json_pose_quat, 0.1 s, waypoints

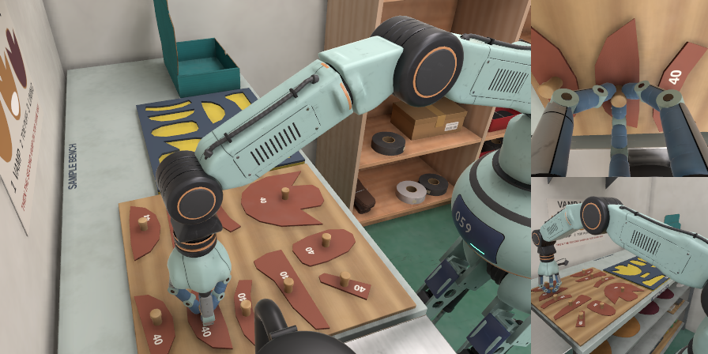R 660 77 32, 0 -1 -100, -87 50 0, 9, tips 0 -13 145, 10 6 145, -11 6 145. Base. Camera 690 534 621, -23 -78 -59, -96 29 -1
{"arm": {"position": [0.660, 0.077, 0.032], "rotation": [0.001, 0.502, -0.865, 0.003], "gripper": 0.009, "thumb": [0.000, -0.013, 0.145], "index": [0.010, 0.006, 0.145], "middle": [-0.011, 0.006, 0.145]}, "base": [0.000, 0.000, 0.000]}

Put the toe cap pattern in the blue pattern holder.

{"arm": {"position": [0.660, 0.077, 0.072], "rotation": [0.001, 0.499, -0.867, -0.003], "gripper": 0.000, "thumb": [0.000, -0.001, 0.139], "index": [-0.006, -0.003, 0.135], "middle": [0.006, -0.003, 0.135]}}
